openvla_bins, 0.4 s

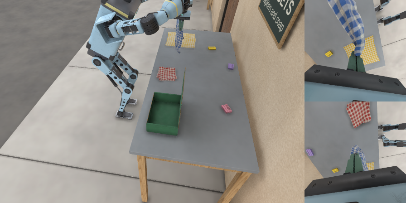R 205 -527 1450, 0 69 72, -98 -12 12, 2. L 251 -693 1613, 0 70 71, -71 -50 50, 2. Base. Camera 973, 0 -70 -71

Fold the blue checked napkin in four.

128 126 126 128 128 128 7 128 126 126 129 128 128 2 128 128 128
